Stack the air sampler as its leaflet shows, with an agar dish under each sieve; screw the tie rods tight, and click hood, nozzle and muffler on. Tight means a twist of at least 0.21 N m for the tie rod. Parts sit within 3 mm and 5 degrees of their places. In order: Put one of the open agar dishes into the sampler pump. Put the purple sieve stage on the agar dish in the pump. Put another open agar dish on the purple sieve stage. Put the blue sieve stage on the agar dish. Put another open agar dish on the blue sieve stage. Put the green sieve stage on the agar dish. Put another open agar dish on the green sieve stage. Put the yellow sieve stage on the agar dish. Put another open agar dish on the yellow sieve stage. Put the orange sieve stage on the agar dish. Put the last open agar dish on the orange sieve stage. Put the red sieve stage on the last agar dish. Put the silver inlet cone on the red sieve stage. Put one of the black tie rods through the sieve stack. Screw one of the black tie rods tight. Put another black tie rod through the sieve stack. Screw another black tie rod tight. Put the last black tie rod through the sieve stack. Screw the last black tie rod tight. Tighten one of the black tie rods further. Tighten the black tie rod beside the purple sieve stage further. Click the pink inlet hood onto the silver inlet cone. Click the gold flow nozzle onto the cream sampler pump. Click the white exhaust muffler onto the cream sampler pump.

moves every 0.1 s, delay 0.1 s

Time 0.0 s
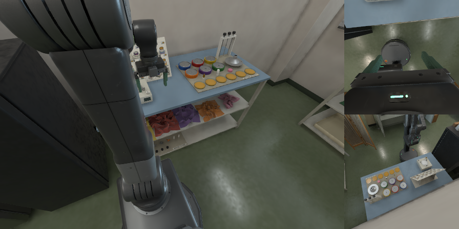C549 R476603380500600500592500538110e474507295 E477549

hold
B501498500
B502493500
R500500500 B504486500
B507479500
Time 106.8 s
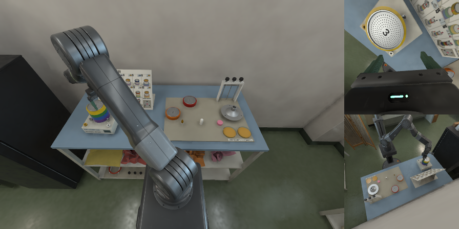C549 R397653403500600500561500579105e441541341 E501549

R555508493
R555509493500501500500
R554509493
R554508494500501499500
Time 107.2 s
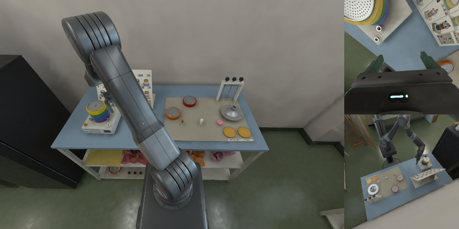C549 R420658401499600500562501578105e451534342 E501549

R554508494500501499500
R554509493
R554509493500502500500
R554508493
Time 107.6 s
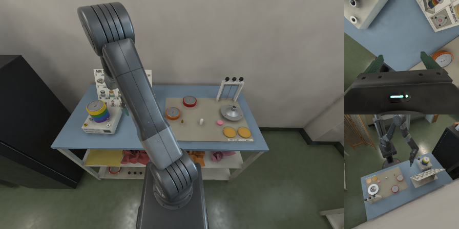C549 R443662398500600500563500577105e461530344 E501549

R555508494
R555509494501501499500
R554509493
R553509493500501500500
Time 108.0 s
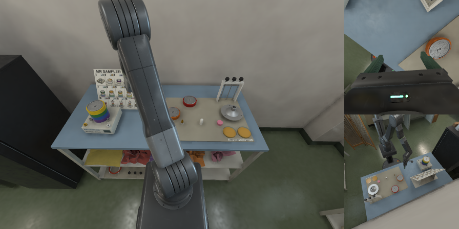C549 R466666396500600500565500576105e471529347 E501549

R554509493500501500500
R554509493500502499500
R554508493
R554509494
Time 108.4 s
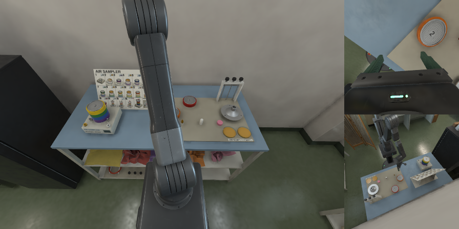C549 R489670393499600500566500575105e483529351 E501549

R554509494500501500500
R554509493
R554509493500501499500
R553509493500502499500
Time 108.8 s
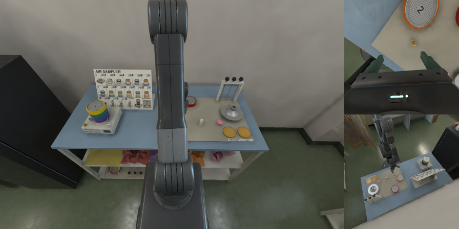C549 R512674391499600500567501574105e497531356 E501549

R553509494
R554509494
R554509494500501499500
R553509494
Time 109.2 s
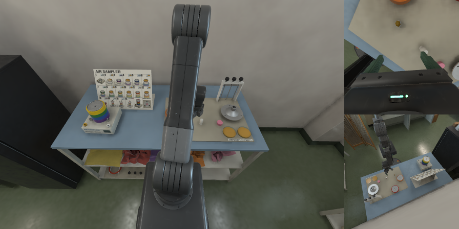C549 R535678388499600500568501573105e513534359 E501549

R553509494500501499500
R553509494
R553509493500502499500
R553508493
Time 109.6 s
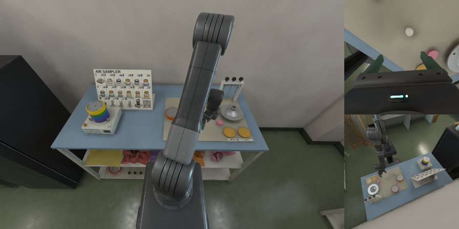C549 R558682386499600500569501572105e529540360 E501549

R552508493
R552509494500501500500
R550511494
R544512494501501499500
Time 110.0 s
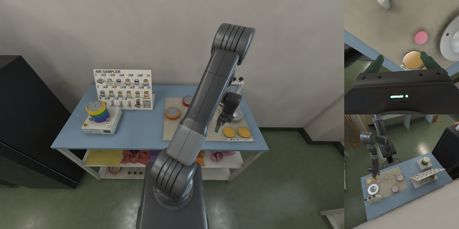C549 R581686383499600500571501571105e545546358 E501549

R531512496501501499500
R517512498
R507508499
R501502499
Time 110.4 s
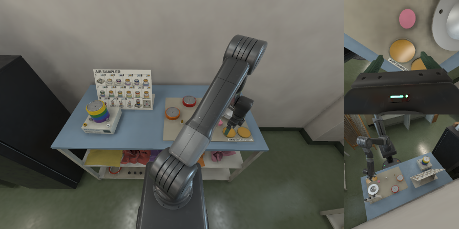C549 R595692382499600500572500570105e554554357 E501549

hold
hold
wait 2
R498499500
R497499500
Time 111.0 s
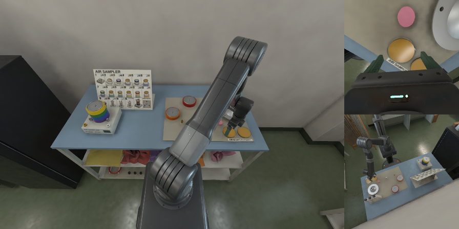C549 R595693382500600500572500570105e555554357 E501549

hold
hold
hold
R499506499
R499513499
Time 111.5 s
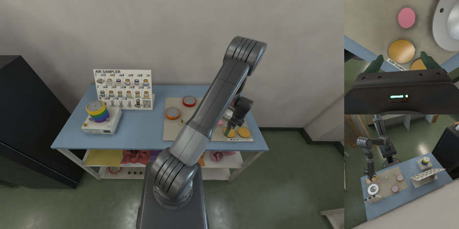C549 R595693382500600500572500570105e555554358 E501549

R500515499
R500512499
R500507499
hold
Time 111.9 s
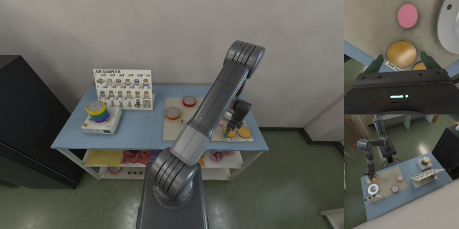C549 R595699382500600500572500570105e556559360 E501549

hold
hold
R499499500500500500477
hold
R499499499
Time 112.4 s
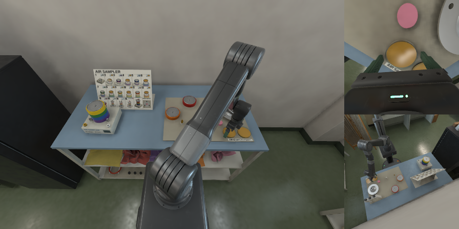C549 R595699382500600500572500570105e557559360 E501549

hold
hold
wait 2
R499499499500500500495
R497493500
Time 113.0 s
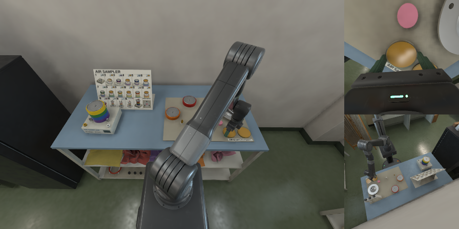C549 R595699382500600500572500570086e557559360 E501549

R495483500
R484476501
R468474503500499500500
R455477504
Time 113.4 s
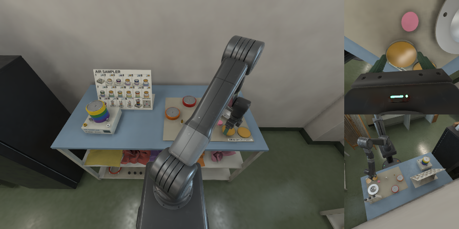C549 R590692382500600500572500570086e553554359 E501549

R449482505500499500500
R446487505500499500500
R445488505500499500500
R445488505500499501500
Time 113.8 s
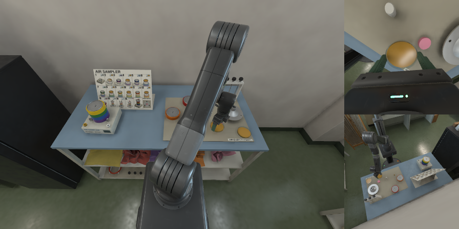C549 R569685385500600500571500571086e539544359 E501549

R446489505500498501500
R446489504
R445489504500499500500
R445489505
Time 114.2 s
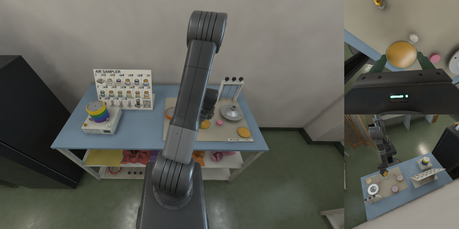C549 R546681387500600500569500572086e522538360 E501549

R445489505500499501500
R446488505500499501500
R446488505500498500500
R446489505
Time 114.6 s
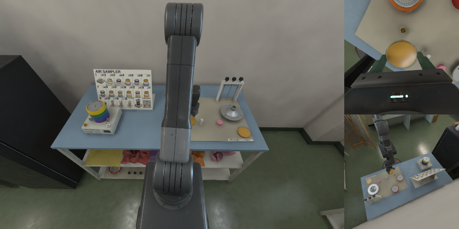C549 R522676390500600500568500573086e506533358 E501549

R446489506500499501500
R446489505500499501500
R446489505
R446489505500499501500
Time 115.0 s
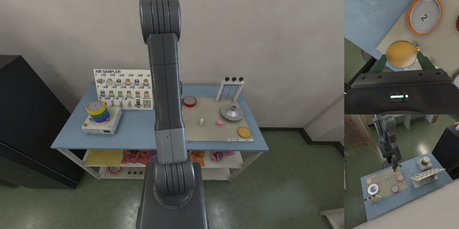C549 R499672392501600500567500574086e490530354 E501549

R446489506500498501500
R446488506
R447488505
R447489505500499501500
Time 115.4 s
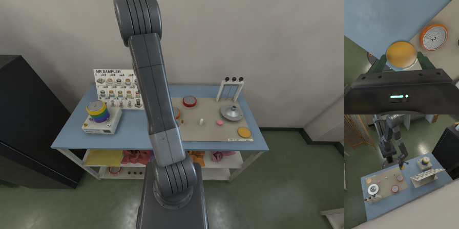C549 R476667395501600500566500576086e477528349 E501549

R446489506
R446489506500499501500
R447488505500499500500
R447489505500498500500
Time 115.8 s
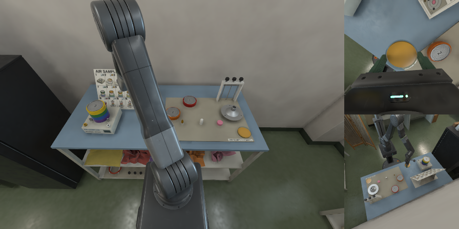C549 R453663398500600500564500576086e467529345 E501549

R447489505
R447489505500499501500
R447488505
R447489505500499501500
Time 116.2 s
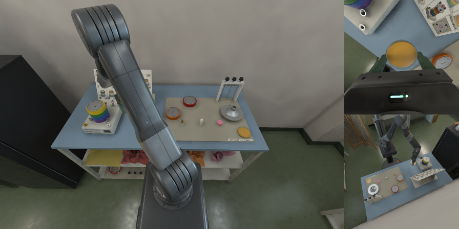C549 R429658400501600500563500578086e457531342 E501549

R447488505
R448488505500499501500
R448488505501498500500
R447489505
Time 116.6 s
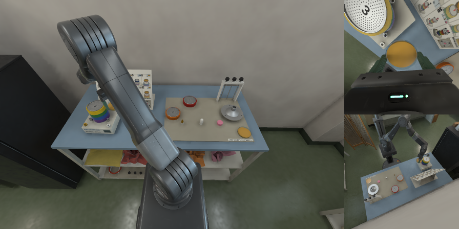C549 R406653403500600500562500579086e447537341 E501549

R446490505500499501500
R449494505500499501500
R452501505500499501500
R463508503
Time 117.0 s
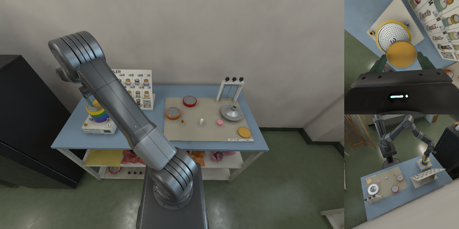C549 R384650405501600500560500580086e436546341 E501549

R480513501
R493512500
hold
R501501499
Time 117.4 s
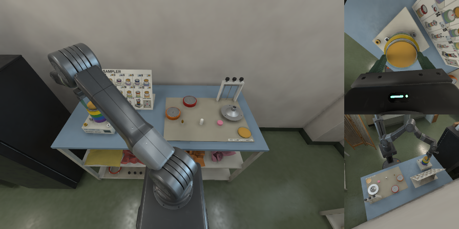C549 R375655406500600500560500580086e430554343 E501549

hold
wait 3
R503498499
hold
hold
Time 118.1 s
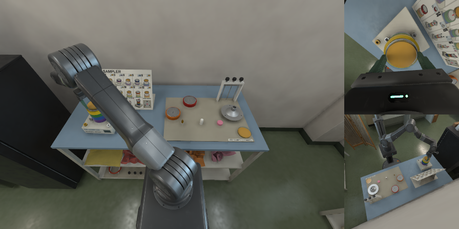C549 R376656406500600500560500580086e430554343 E501549

hold
R501500498
R501501498
R501503498
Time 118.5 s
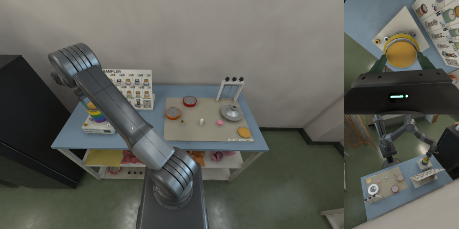C549 R376656406500600500560500580086e430554343 E501549

R501504499
R501505499
hold
hold
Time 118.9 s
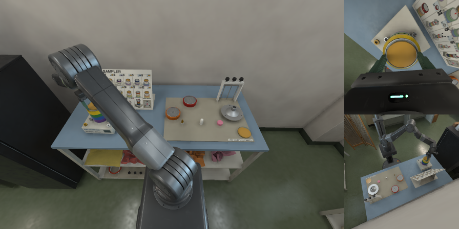C549 R376658406500600500560500580086e429555343 E501549

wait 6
R501499499500500500524
hold
hold
hold
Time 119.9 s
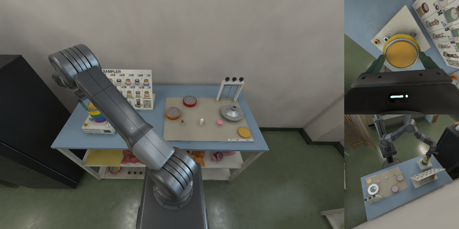C549 R376658406500600500560500580109e429555344 E501549

hold
hold
R502487499
R506476500
R521473502500499500500
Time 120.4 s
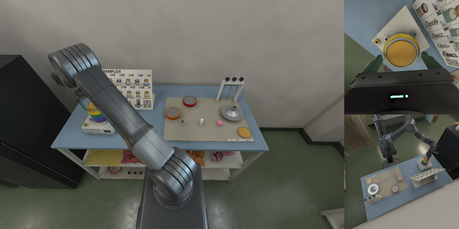C549 R376655406500600500560500580110e430554343 E501549

R538479504
R549492506
R553505506
R554513506
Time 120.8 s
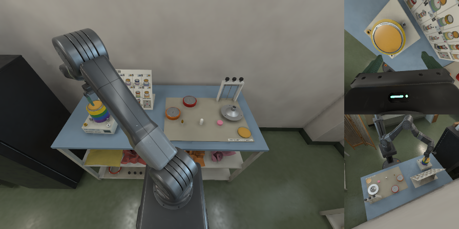C549 R392649408500600500559500580110e438544343 E501549

R553515506
R553516506501499500500
R553517506
R553516507
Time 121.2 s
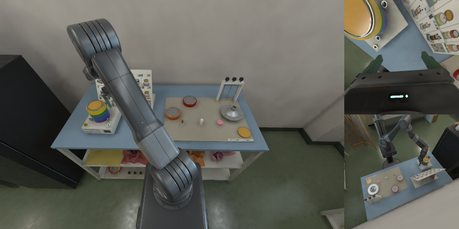C549 R415656411500600500559500581110e448540346 E501549

R553516507
R553516506
R553516506500499499500
R553516506
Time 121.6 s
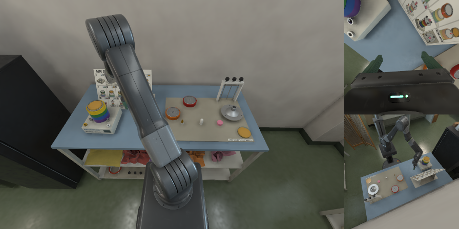C549 R437663414500600500559500581110e457538352 E501549

R553517506
R553517507500500500500
R553516507
R553516506
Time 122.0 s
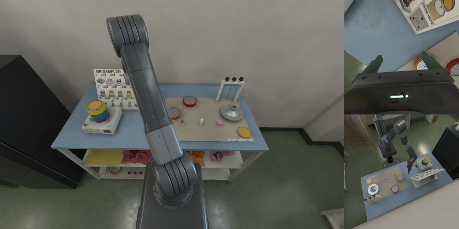C549 R460671418500600500558500582110e467540359 E501549

R553516506
R553516506500499500500
R553517507
R551518506
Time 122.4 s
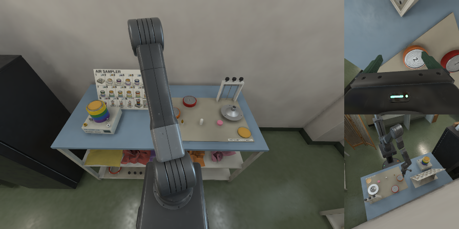C549 R482678420499600499557501582110e478543366 E501549

R545518506501500499500
R532518503
R519516502
R508509500
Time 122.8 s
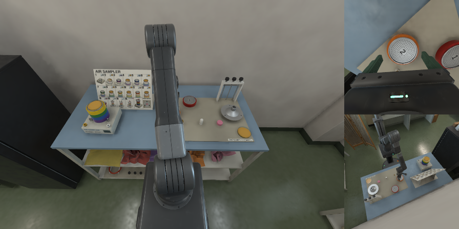C549 R499687423500600500557500582110e488549373 E501549

R503502499
hold
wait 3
R499500500
hold
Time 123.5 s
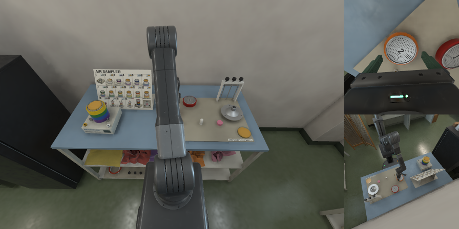C549 R500688423500600500557500582110e489551374 E501549

hold
R500499499
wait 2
R499506499
R499513499
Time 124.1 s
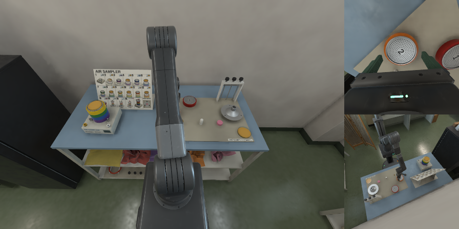C549 R500688423500600500557500582110e489551375 E501549

R499515499
R499512499
R499507499
hold
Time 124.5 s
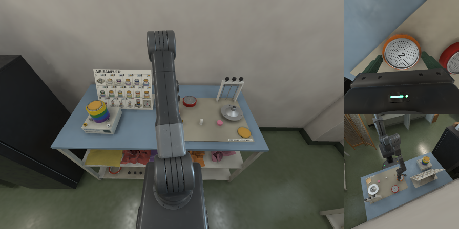C549 R499694423500600500557500582110e488555377 E501549

hold
R501499499500500500478
hold
hold
hold
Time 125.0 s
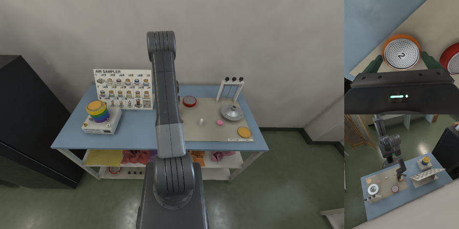C549 R499695423500600500557500582100e488556378 E501549

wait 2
R499497500500500500492
R498488499
R496477499
R486467497
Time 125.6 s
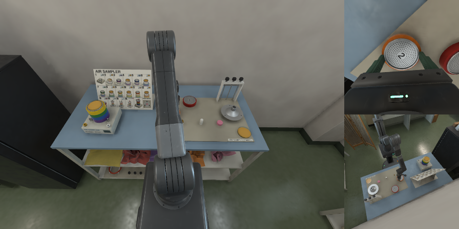C549 R499693423500600500557500582096e488554376 E501549

R474462495
R463464494
R456470493
R452476493
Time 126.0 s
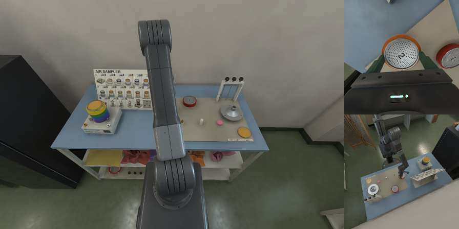C549 R489678422500600500557500582096e483544368 E501549

R451479492
R451480492500501501500
R451480492
R450480493
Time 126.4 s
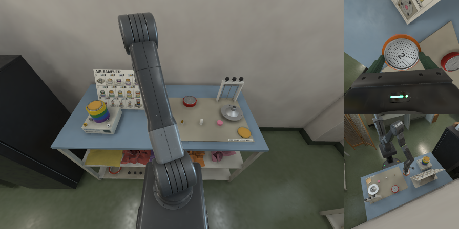C549 R468669418500600500558500582096e472539360 E501549

R450481492
R451481492
R451480492
R451480492500501500500
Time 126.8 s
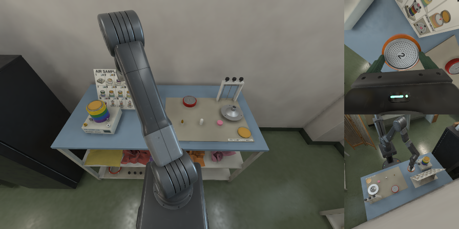C549 R447661416500600500558500581096e463536353 E501549

R451480492
R451481492
R451481492
R451480492
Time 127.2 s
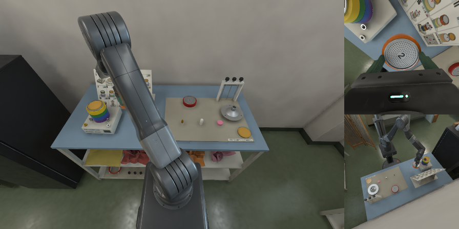C549 R425653412501600500559500581096e454536347 E501549

R451480493
R451480493500501501500
R451481492
R451483491
